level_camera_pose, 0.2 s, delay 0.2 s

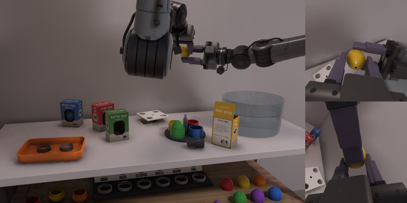R 129 94 1096, -94 -3 34, 21 -82 53, 39. L 120 73 1070, 26 58 77, 94 3 -34, 43. Base. Camera 371, 0 25 97, 100 0 0
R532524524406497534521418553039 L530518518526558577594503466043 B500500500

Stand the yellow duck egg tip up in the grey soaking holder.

R532524524406498534521418553054 L530518518526558577594503466037
